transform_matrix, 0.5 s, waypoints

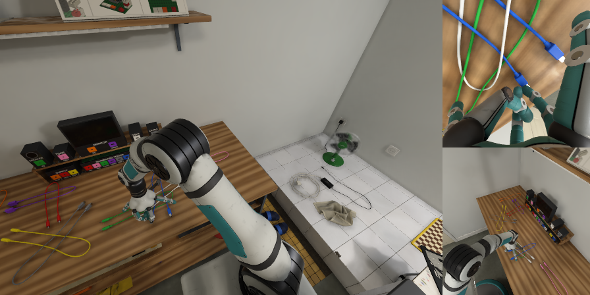R 484 304 28, -13 3 -99, -96 24 14, 24, tips 0 28 100, 112 -36 130, 7 19 146, -4 11 144, -111 -36 129. Base. Camera 18 155 783, 67 -30 -68, -41 -91 0
matrix: -0.239 -0.962 -0.134 0.484 -0.971 0.237 0.032 0.304 0.001 0.138 -0.990 0.028; gripper: 0.024; thumb: 0.000 0.028 0.100; index: 0.112 -0.036 0.130; middle: 0.007 0.019 0.146; ring: -0.004 0.011 0.144; little: -0.111 -0.036 0.129
base: 0.000 0.000 0.000

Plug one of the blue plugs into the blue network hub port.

matrix: -0.239 -0.953 -0.185 0.485 -0.971 0.235 0.045 0.302 0.001 0.190 -0.982 0.043; gripper: 0.022; index: 0.112 -0.036 0.129; middle: 0.010 0.013 0.147; ring: -0.003 0.011 0.143; little: -0.112 -0.037 0.129
